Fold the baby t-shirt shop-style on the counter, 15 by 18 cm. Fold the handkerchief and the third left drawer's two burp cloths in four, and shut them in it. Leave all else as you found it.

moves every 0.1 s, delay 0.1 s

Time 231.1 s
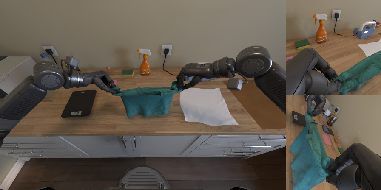C548 R538579334478597514418474551000t515538625i523551626m504548626r487547622l473549610e623572272 L465584335566574486479500402001t515465625i517448626m505450626r488453622l472451609e374583271 E500548

hold
hold
hold
hold
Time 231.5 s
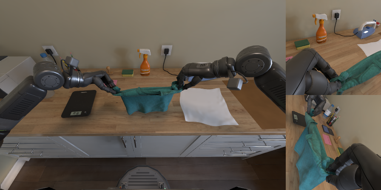C548 R538579334478597514418474551000t515538625i523551626m504548626r487547622l473549610e623572272 L465584335566574486479500402001t515465625i517448626m505450626r488453622l472451609e374583271 E500548

L499499499
hold
hold
hold
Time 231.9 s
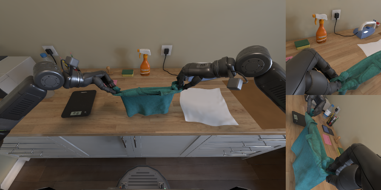C548 R538579334478597514418474551000t515538625i523551626m504548626r487547622l473549610e623572272 L465584335566574486479500402001t515465625i517448626m505450626r488453622l472451609e374583271 E500548

hold
hold
hold
hold
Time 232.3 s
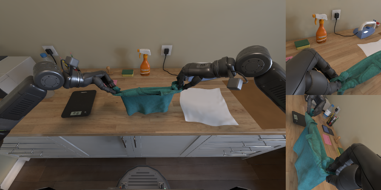C548 R538579334478597514418474551000t515538625i523551626m504548626r487547622l473549610e623572272 L465584335566574486479500402001t515465625i517448626m505450626r488453622l472451609e374583271 E500548

hold
hold
hold
hold
hold
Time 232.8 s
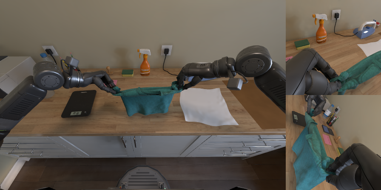C548 R538579334478597514418474551000t515538625i523551626m504548626r487547622l473549610e623572272 L465584335566574486479500402001t515465625i517448626m505450626r488453622l472451609e374583271 E500548

hold
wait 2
R500500500
R500503502 L499503502
R499507506499500499500 L499507506
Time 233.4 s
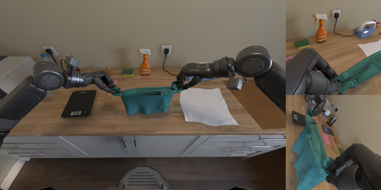C548 R538580335478597514418474551000t515538625i523551626m504548626r487547622l473549610e623573272 L465584335566574486479500402001t515465625i517448626m505450626r488453622l472451609e374583271 E500548

R499512511498500498500 L499512510
R499516515498500497500 L499516514500500501500
R500520518498500497500 L499519518
R499522520498500497500 L499521521500500501500
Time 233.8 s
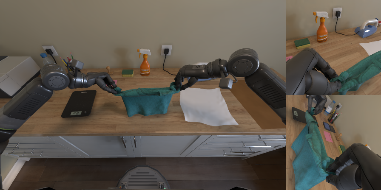C548 R538586340481597511417478552000t515538625i523551626m504548626r487547622l473549610e620575275 L465590340565574486479500402001t515465625i517448626m505450626r488453622l472451609e376586273 E500548

R500523522498501497500 L499521521500499501500
R500522523499502497500 L499521521500499502500
R500521523499502497500 L499520522
R499521522499502497500 L499519522501499502500
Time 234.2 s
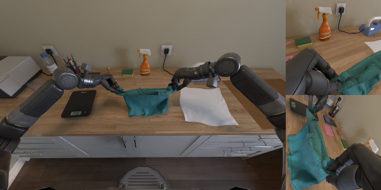C548 R538595349484598509418482554000t515538625i523551626m504548626r487547622l473549610e616579280 L465599349564575486480499402001t515465625i517448626m505450626r488453622l472451609e380590276 E500548

R499521522499502497500 L499519522501498501500
R499521523499502498500 L499519522
R500520523499502498500 L499520522500498502500
R500521523499502498500 L499519523
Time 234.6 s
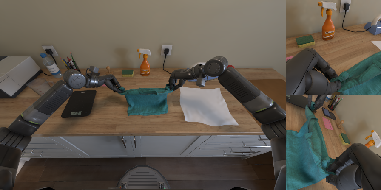C548 R538604358487599507419485556000t515538625i523551626m504548626r487547622l473549610e611583284 L465607358564576488482500402001t515465625i517448626m505450626r488453622l472451609e385593279 E500548

R500521523500503498500 L499519522501499503500
R499521523500503498500 L499519522501499503500
R499521522500503498500 L499519522
R499521522500503498500 L498519523501499502500
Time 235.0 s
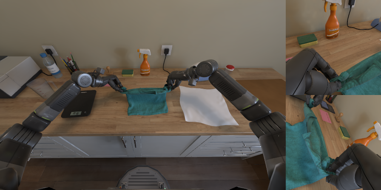C548 R538613367489599507420487559000t515538625i523550626m504548626r487547622l473549610e605585288 L465615367562578489483500402001t515465625i517448626m505450626r488453622l472451609e390595283 E500548

R500521522500504498500 L499520522501499503500
R500522523499504498500 L499520522501498503500
R500521523499504498500 L499520522501498503500
R499521523500503498500 L498519522501499503500
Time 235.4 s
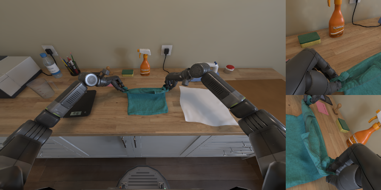C548 R538622377491599506423490563000t515538625i523550626m504548626r487547622l473549610e599588293 L465623377559580490484500401001t515465625i517448626m505450626r488453622l472451609e397597288 E500548

R499519520500503498500 L499517521501499503500
R499517518 L499515518
R500513514500502499500 L499512514500499502500
R500509510500502499500 L498509510500499502500
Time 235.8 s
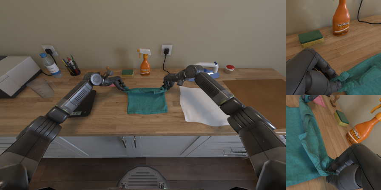C548 R538630384493600505425491566000t515538625i523550626m504548626r487547622l473549610e592589296 L465630384557581491485499401001t515465625i517448626m505450626r488453622l472451609e403597292 E500548

R500504505 L499504505
hold
hold
hold
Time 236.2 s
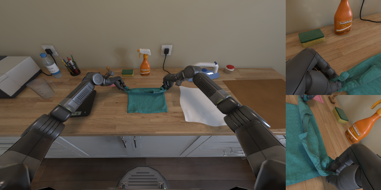C548 R538631385493600505426491567000t515538625i523550626m504548626r487547622l473549610e591589297 L465631385557582491486500401001t515465625i517448626m505450626r488453622l472451609e404597293 E500548

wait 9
Rm500493496
Rt502519492i497490496m500498497r500504501l498504500 Lt502481493i503512496m500503497r499496500l499496501
Rt501501498i499506500m500512500r499516502l497512501 Lt501497497i503498499m499490499r499485501l498487502
Rt500484499i499520500m501520500r499523500l498525501 Lt500512499i502482500m499482500r499476501l499476501
Rt501479500i498522499m500523500r500523499l501524499 Lt499517500i501477500m500479500r500475500l501478499
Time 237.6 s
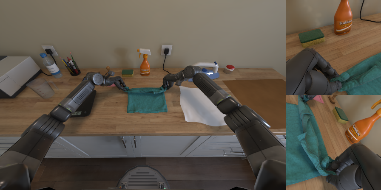C548 R538631385493600506426491567001t514539624i523555626m504555625r487556623l470557610e591589297 L465631386556582491486500401005t516465624i520447626m504444626r487444623l471442611e404597293 E500548

Rt500480501i498520499m500517500r501514499l502515499 Lt499517500i501478499m500483499r501486499
Rt500491500i499509499r501507499l502507499 Lt500508500i501490499m500491499r501494499l501493499
Rm500503500
Li500501500
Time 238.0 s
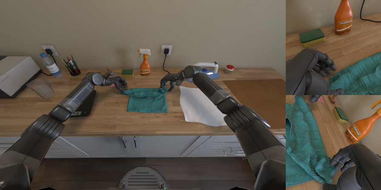C548 R538631386493600505426491567042t515518625i521576625m504575626r487575622l472577610e591589297 L465631386556582491486499401043t515482624i521424625m504424625r487425622l472423609e404597293 E500548

Rr500501500 L500499499m500501500
hold
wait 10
R500496499 L498495499
R501491499 L494491499
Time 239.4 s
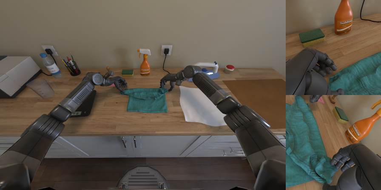C548 R538631385493600505426491567043t515518624i521576625m504576625r487576621l472578610e591589297 L465631386556582491486499401042t515482624i521425625m504425625r488424622l472423609e404597293 E500548

R503484499 L491485499
R504480499500501500500 L489481499501500501500
R504479498500503499500 L491479498501500504500
R504481497499505499500e507490501 L493480497501500507500
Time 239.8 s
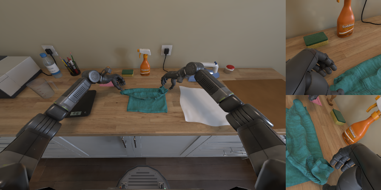C548 R540624385494600506427492568043t515518624i521576625m504576625r487576621l472578610e593587297 L461625386555583492486500401042t515482624i521425625m504425625r488424622l472423609e401594293 E500548

R503481496499507499500 L495482496501500508500
R503483495499508498500 L496482495502500509500
R503485495499507498500 L497485495502500508500
R502488496499505499500 L498488495501500506500
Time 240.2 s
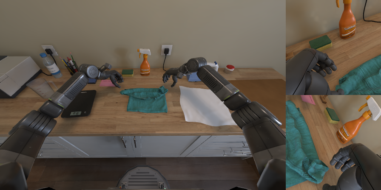C548 R541618384497600505434494575043t515518624i521576625m504576625r487576621l472578610e596583297 L459618384545589494486501401042t515482624i521425625m504425625r488424622l472423609e398590294 E500548

R500493497500503500500 L500492496500500504500
R500497498 L500496498e499495502
Le499496501
L500499499
